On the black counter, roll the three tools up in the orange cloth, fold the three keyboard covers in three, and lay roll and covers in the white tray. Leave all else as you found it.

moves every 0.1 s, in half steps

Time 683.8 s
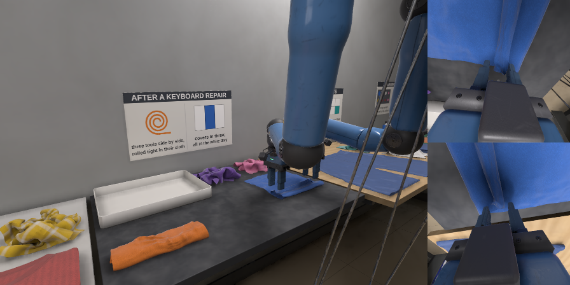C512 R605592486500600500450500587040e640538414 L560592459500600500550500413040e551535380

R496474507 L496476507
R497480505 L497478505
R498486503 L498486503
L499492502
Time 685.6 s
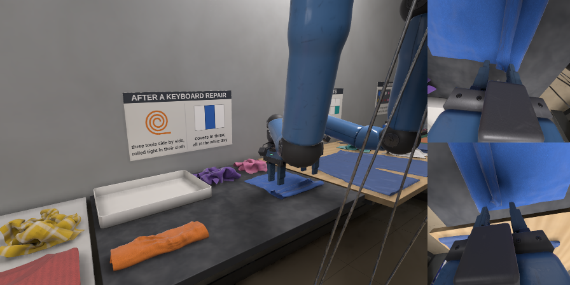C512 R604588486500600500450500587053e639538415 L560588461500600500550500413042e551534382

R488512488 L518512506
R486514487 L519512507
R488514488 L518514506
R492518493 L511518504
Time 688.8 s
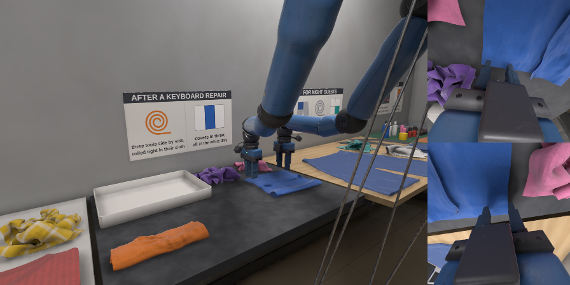C512 R586593520500600500450500587040e622527449 L541593494500600500550500413034e545515417

L500500500500500500496
R500498500500500500496
hold
R500500500
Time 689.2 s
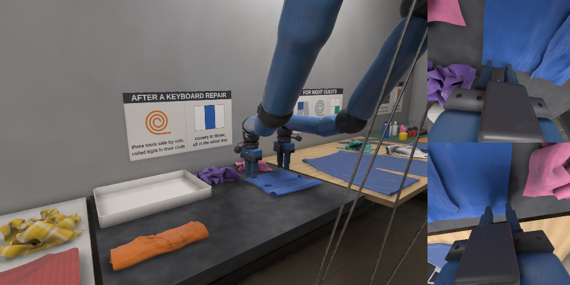C512 R586593520500600500450500587030e622527449 L541593494500600500550500413030e545514417

R502504501500504500500 L499504506500502500500
R504508505500508500500 L499508513500508500500
R506514506500510500500 L498512520500510500500
R506518506500510500500 L497516521500512500500
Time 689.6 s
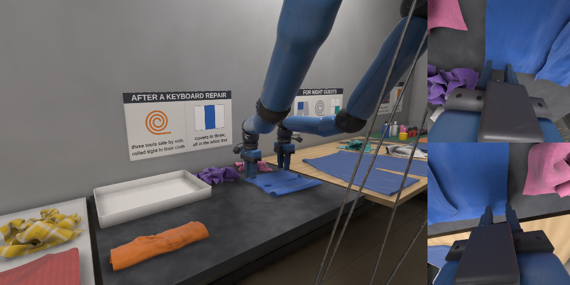C512 R587595520500600500455500589030e622526449 L541595497500600500546500411030e545510422

R504516505500508500500 L496516514
R502514501 L499514506
R501512498 L500512500
R499510497 L500510500
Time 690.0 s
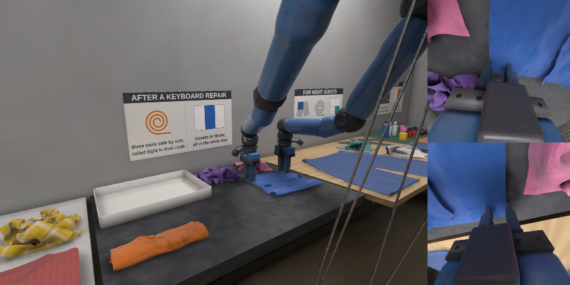C512 R587598521500600500458500591030e622526450 L540598499500600499543499409030e544502429

R500506500 L500508500e499486509
R500506500 Le500500500
R500504500 Le500498500
Le500496500
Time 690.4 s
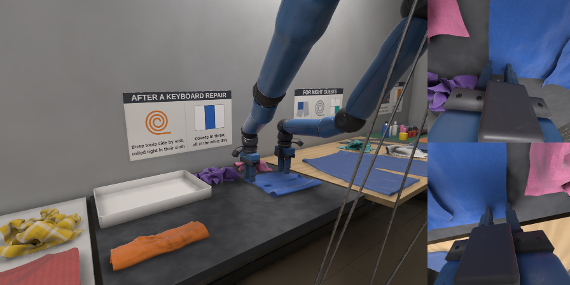C512 R587599521500600500458500591030e622526450 L540599499500600500543500410030e544499431

Le501500498
Le499500497
Le499500497
Le499500497
Le500502496
L502506497e502506492
R501504498500500500494 L502506497500502500494e502512489
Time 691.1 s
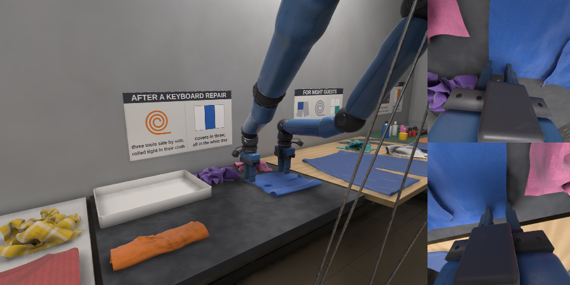C512 R587599521500600500458500591030e622526450 L540599499500600500543500410030e544500430

R502504497 L501504494e502520485
R503504495 L502504492e501524482
L502506492e502520485
R504504493 L502506492
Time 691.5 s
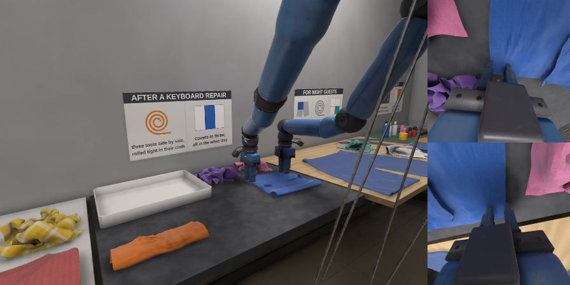C512 R588599520500600500458500591024e622526450 L541599498500600500542500409024e545504427

R503504495500500500494 L502506492500500500494
R501504494 L502506492
R501504494498500499494 L502506492498500499494
R503504495 L502506492
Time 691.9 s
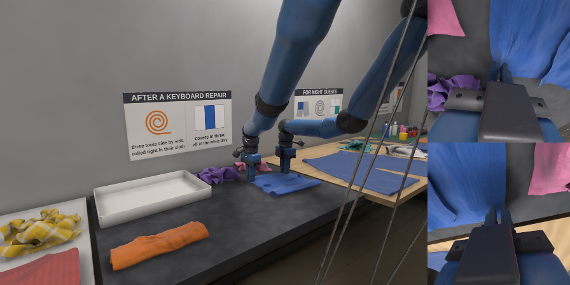C512 R588599519500600500458500591013e623527449 L541599497500600500542500409012e545506425

R503504495500500500496 L501506494500498500496
R504504493 L502506492
R504504493500500500497 L503506490498500499497
R503504495
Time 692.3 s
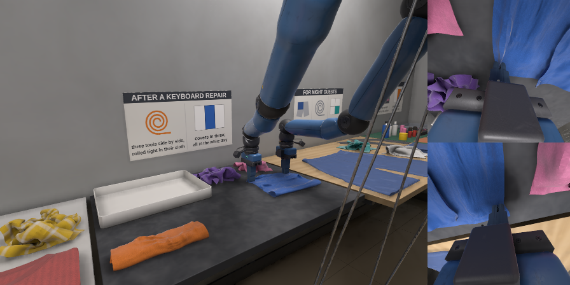C512 R588599519500600501458499591002e623528447 L542599497500600501542501409003e545508423

R503504495498500499505 L501506494
L501506494
hold
hold
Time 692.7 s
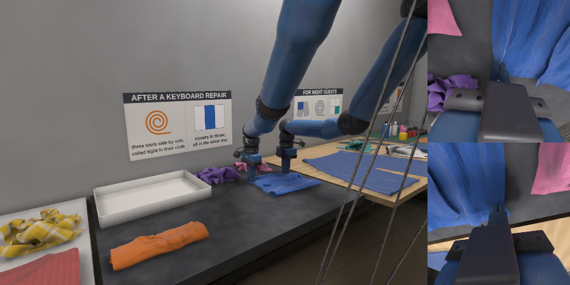C512 R589599518500600500458500591002e623528447 L542599496500600500542500409003e545509423

R502504497500500500497
hold
R501504498
hold
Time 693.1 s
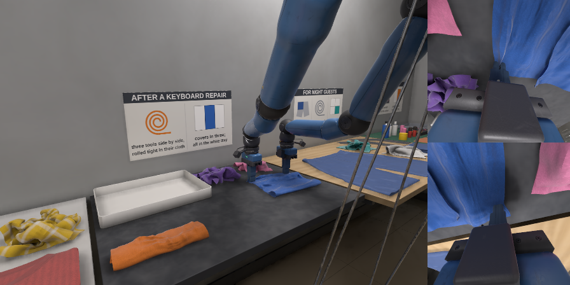C512 R589599518500600501458499591000e624528447 L542599496500600500542500409003e545509423

hold
hold
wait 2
R501500498
R501494498498500499500
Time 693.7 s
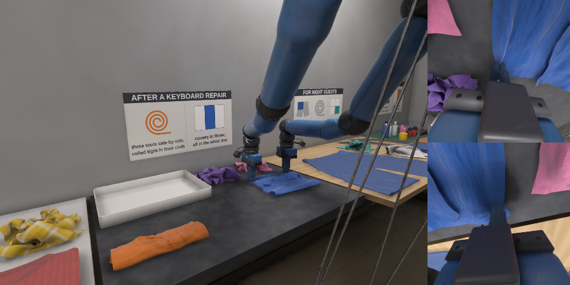C512 R589599518500600501458499591000e624528447 L542599496500600500542500409003e545509423

R500488500
R499482502498500499536 L500506496500500500500
R500486500
R500492500
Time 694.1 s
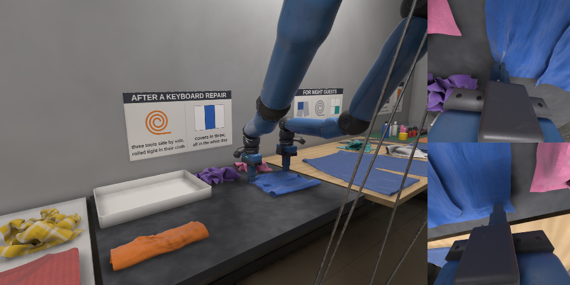C512 R589596518501600500458501591000e623528447 L542599496500600501542500409003e545510422

R500496500
hold
R501500498
hold
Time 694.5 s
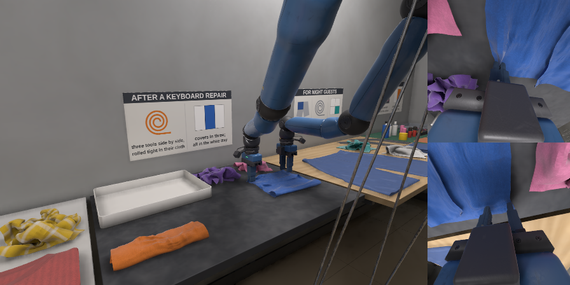C512 R589595518501600499458501591036e624528447 L542599496500600501542501409003e545510422

R501498498
hold
hold
hold
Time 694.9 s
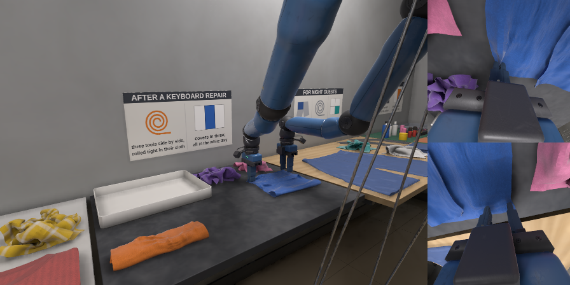C512 R589595517501600499458501591036e624528446 L542599496500600501542501409003e545510422

R498502503498500499497
R496504507498500499497
R494504510
R493506512
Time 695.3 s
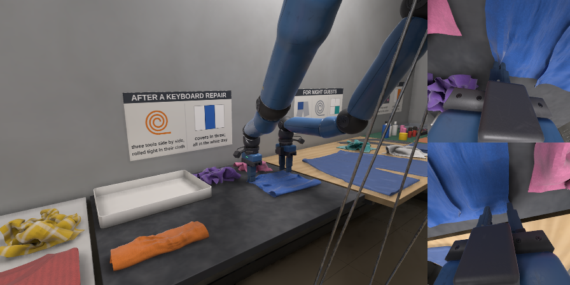C512 R588596519501600498458502591033e623527448 L542599496500600501542501409003e545510422

R494508510
R497512505
R499512502
R499510502
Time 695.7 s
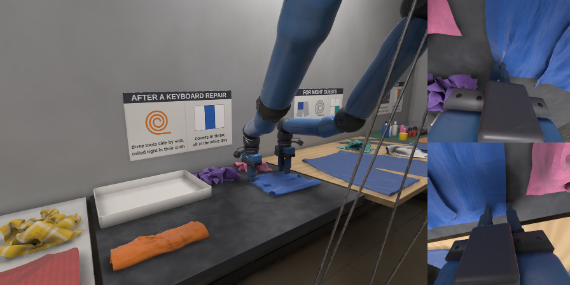C512 R588598520501600499458502591033e622526450 L542599496500600501542501409003e545510422

R500508500
R500508500
hold
hold
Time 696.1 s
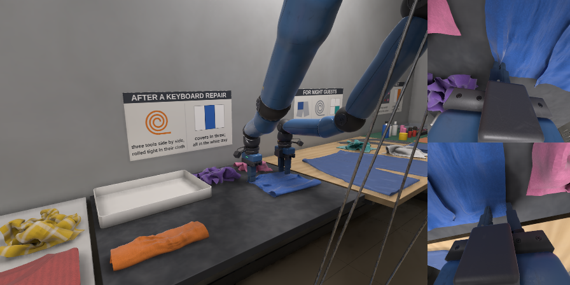C512 R587599520501600499458501591033e622526451 L542599496500600501542501409003e545509422

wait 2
R501506498499500502494
R502506497
R502506497498500499500
R501506494
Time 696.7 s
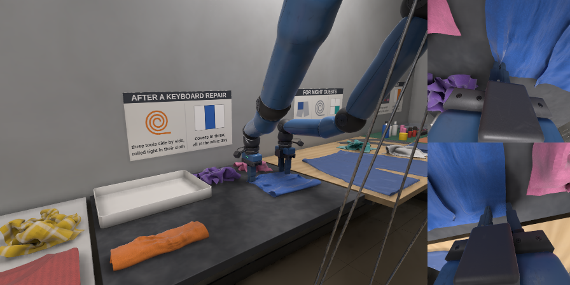C512 R588599520500600499458501591027e622526450 L542599496500600500542500409003e545510422

R501506494498500499494
R503506495
R503506495498500499494
R503506495
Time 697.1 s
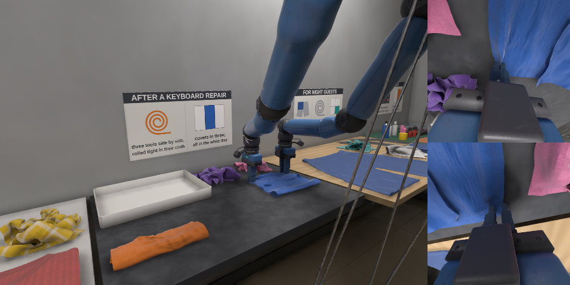C512 R588599519501600499458501591016e622526450 L542599496500600500542500409003e545510422

R503506495498500499494
R504506493
R503506495500500500497
R503506495
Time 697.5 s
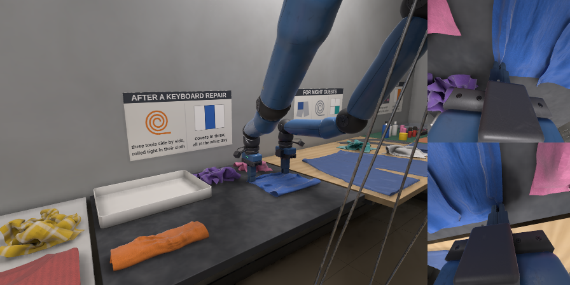C512 R588599519501600499458501591004e623527449 L542599496500600500542500409003e545510422

R503506495498500499497
R503506495
R503506495498500499504
R503506495
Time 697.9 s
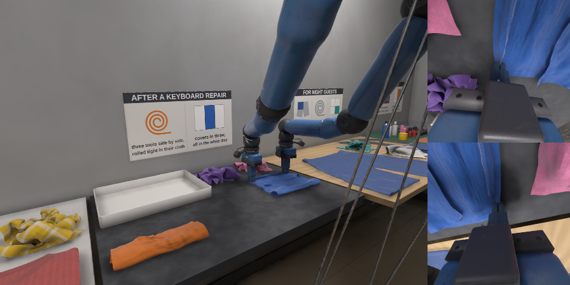C512 R588599518501600499458501591002e623527448 L542599496500600500542500409003e545510422

hold
R502506497
R502506497498500499497
hold
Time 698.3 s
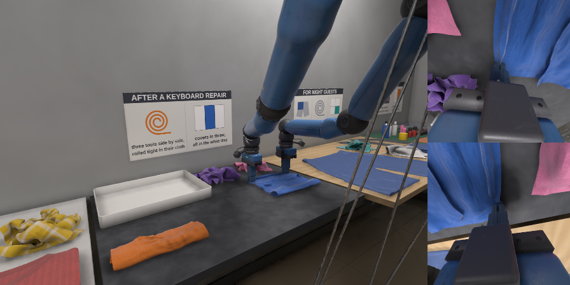C512 R588599518501600499458501591003e623527448 L542599496500600500542500409003e545510422

hold
R501506498500498500504
hold
hold
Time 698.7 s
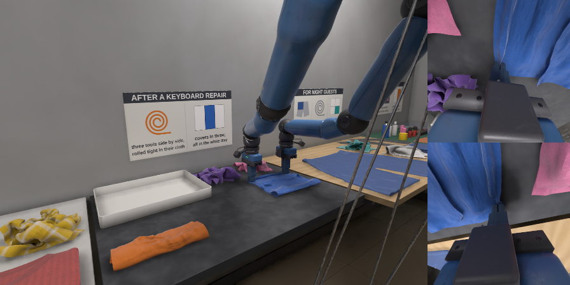C512 R588599518500600499458501591002e623527448 L542599496500600501542500409003e545510422

hold
hold
hold
R502498497500500500500 L500498496500498500500
R504490493502498501500 L501490494502496501500
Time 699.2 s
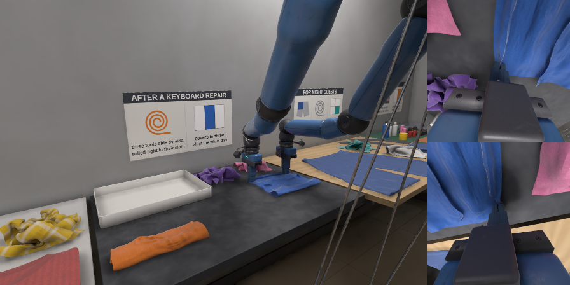C512 R588599517500600499457501591002e623528447 L542599496500600500543500410003e545511421

R505476491507494504500 L505476491507494504500
R507464488512492507500 L508464486510494506500
R509462480516494509500 L510460478514496508500
R511464477517498510500 L512462475517496510500
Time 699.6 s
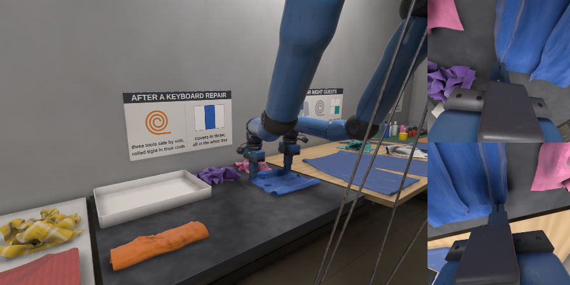C512 R590593516496600506454493588002e628532439 L543593494497600506546507411003e547521409

R513470478519500511500 L513470473519498511500
R513476478521500512500 L514476471521500512500
R512484475523500511500 L514482471522500513500
R512486475525500512500 L514486471522500513500
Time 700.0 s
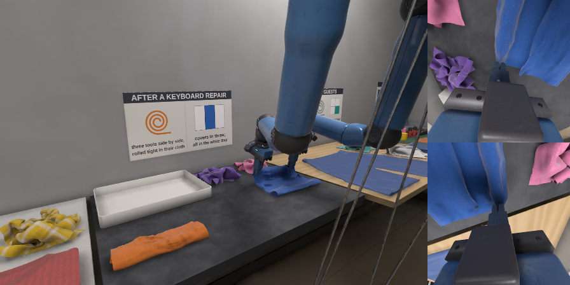C512 R593587509487596523455473585002e635537424 L547587487487596523545527415003e550530393

R513490473524500514500 L515490470524500514500
R514494471522500513500 L515494470524500514500
R514500471522500513500 L515500470524500514500
R514504471524500514500 L516506468522500513500
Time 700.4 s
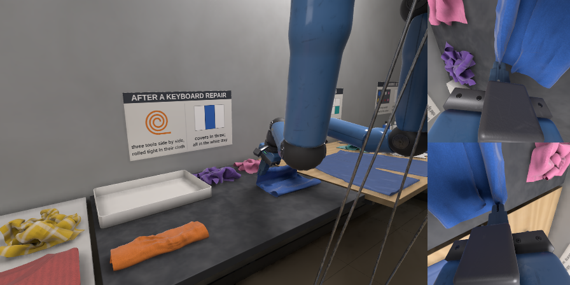C512 R596585503477589540459454579002e643538408 L550585480477589540541546422003e552535377

R514508471524500514500 L517508466522500513500
R514512471522500513500 L517510466522500513500
R515516470521500512500 L517514466521500512500
R515518470519500511500 L517518466519500511500
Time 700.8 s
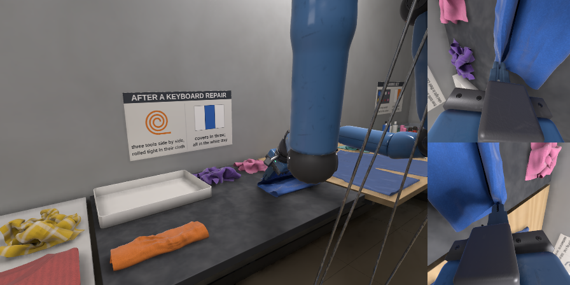C512 R599588497469578554464438569002e650536392 L554587472469578554536563431003e550538364

R515518470517500510500 L517520466517500510500
R516518468517500510500 L517520466517500510500
R516518468516500509500 L517518466514500508500
R515516470512500507500 L517516466510500506500
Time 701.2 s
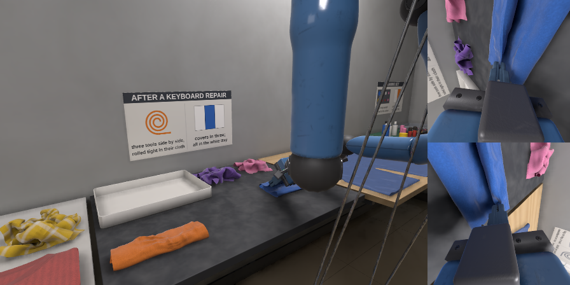C512 R603592490463568564469427561002e654532381 L558592465464568564531573439003e548538355

R511512477507500504500 L512512475509500505500
R508506486505500503500 L507508483505500503500
R503502495
R501502498
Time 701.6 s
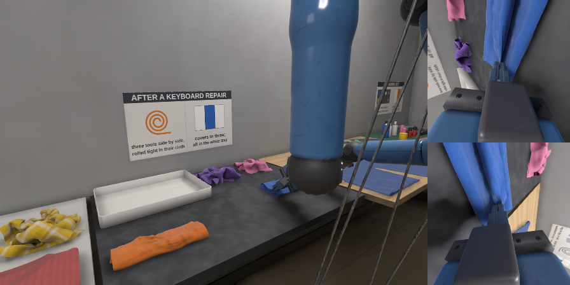C512 R604593486462564567471423557002e655531377 L560593461462564566529576442003e546538353

hold
L500500500
hold
hold
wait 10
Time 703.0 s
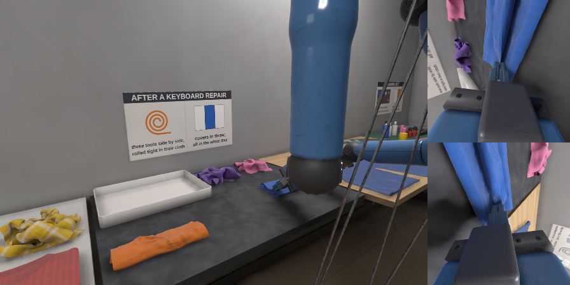C512 R604593486462564566471423557002e655531377 L560594461462565566529576442003e547538353

R500500500500500500526 L500498500502500501526
R499498502
R498496503 L499496502500500500500
R498494503 L498494503
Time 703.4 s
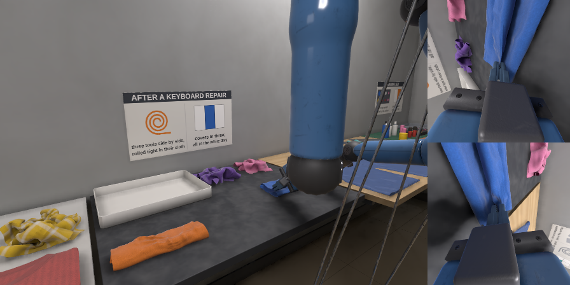C512 R604593487462564566471423558012e655531377 L560593461462564566529577443005e546538353

R498494503 L497494505
R498494503 L498494503
R498492503 L498494503
R498492503 L499494502
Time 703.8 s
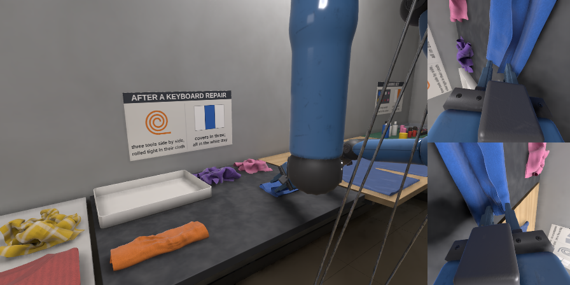C512 R604591487462564566471423558028e655531377 L559592462462564566529577443029e547538353

R501492498498500499500 L502492497498500499500
R506490490495500497500 L506490490495500497500
R510490483493500496500 L508488482493500496500
R510488478493500496500 L510488478491500495500
